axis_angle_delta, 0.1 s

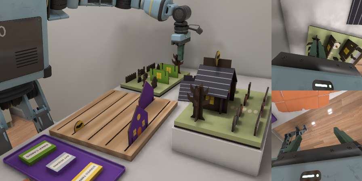R 310 -507 1057, 0 0 -100, 0 -100 0, 110. L 405 656 902, -1 0 -100, 10 -99 0, 4. Base. Camera 1026 -334 1235, -63 67 -40, 74 67 -5

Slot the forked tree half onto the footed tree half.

right position: 0.0 0.0 0.0
left position: 0.0 0.0 -0.6; gripper: 0.0
base: 0.0 0.0 0.0
